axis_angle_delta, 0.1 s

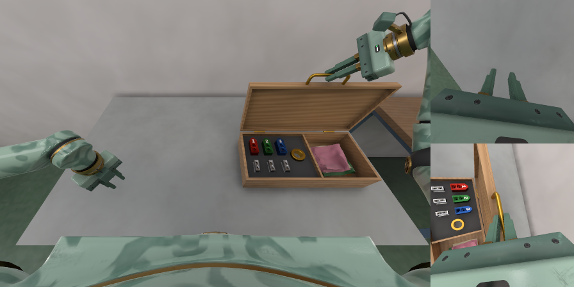R 560 -361 352, 42 47 -78, 88 0 47, 10. L 311 354 97, 0 0 -100, 86 -50 1, 27. Base. Head 0 54. Camera 122 0 593, 58 0 -81, 0 -100 0

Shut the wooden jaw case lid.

right position: -2.4 0.1 -0.3; rotation: -0.41 -0.40 0.82 1.2; gripper: 0.7
left position: 0.0 0.0 0.0; rotation: -0.96 -0.24 -0.15 0.1
base: 0.0 0.0 0.0
head: -0.1 0.0
